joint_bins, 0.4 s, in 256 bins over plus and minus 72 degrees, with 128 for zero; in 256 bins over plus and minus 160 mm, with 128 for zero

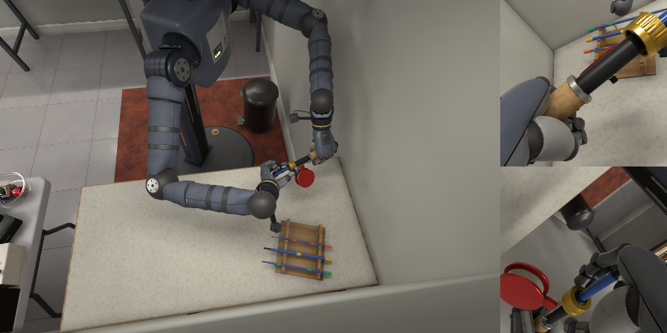R joints 20 56 -7 94 -65 94 -14, 485 -290 245, 49 85 -18, -69 26 -67, 38, tips 15 21 124, 24 73 126, 6 73 125, -10 40 66, -22 39 59. L joints 82 -2 -95 69 72 -48 32, 550 -195 173, -10 -7 -99, -67 74 2, 0, tips 14 -60 112, 21 -41 67, 4 -39 65, -10 -35 63, -20 -30 57. Torso joints 750. Base. Camera 495 -699 1032, -15 42 -90, 93 36 2

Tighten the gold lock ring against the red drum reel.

99 138 146 169 81 95 110 99 128 128 128 128 128 128 128 128 128 128 128 128 128 128 128 129 120 133 113 145 109 113 0 128 128 128 128 128 128 128 128 128 128 128 128 128 128 128 128 128 128 128
